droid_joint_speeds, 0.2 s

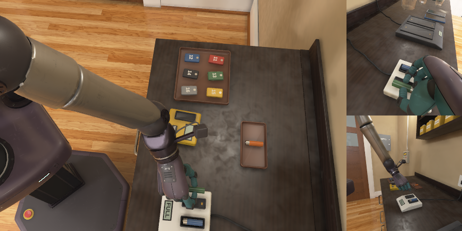R joints -59 38 4 110 105 -47 -3, 404 359 67, 32 34 -88, 73 -68 0, 3, tips 18 34 106, 19 58 108, 6 45 64, -10 42 58, -22 41 52. Torso joints 729. Camera 493 221 849, -33 26 -91, 63 78 -1

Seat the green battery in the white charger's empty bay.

[0.06, 0.15, -0.09, 0.02, -0.24, 0.17, 0.17, 1.00, 0.000, 0.000, 0.000, 0.000, 0.000, 0.000, 0.000, 0.000, 0.000, 0.000, 0.000, 0.000, 0.000, 0.000, 0.000, 0.000]
